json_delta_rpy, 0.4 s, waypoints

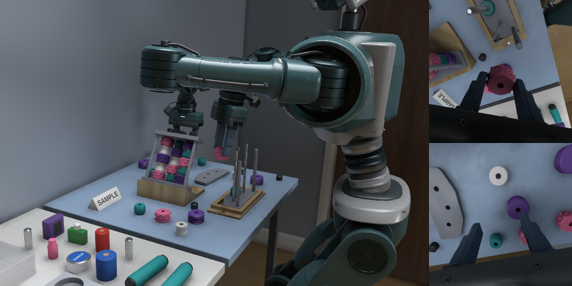R 538 -206 86, -1 1 -100, 100 -8 -1, 56. L 306 69 183, 11 11 -99, -73 69 0, 40. Base. Camera -58 1092 510, 34 -90 -28, -93 -36 4

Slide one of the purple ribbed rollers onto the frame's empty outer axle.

{"right": {"position": {"x": 29.9, "y": -4.0, "z": -34.6}, "rotation": {"roll": -0.1, "pitch": -0.8, "yaw": 0.0}}, "left": {"position": {"x": 13.0, "y": -33.4, "z": 21.8}, "rotation": {"roll": -0.9, "pitch": -0.4, "yaw": 25.7}, "grip": 0.25}, "base": {"forward": -0.2, "left": -0.2, "turn_left": 0.0}}
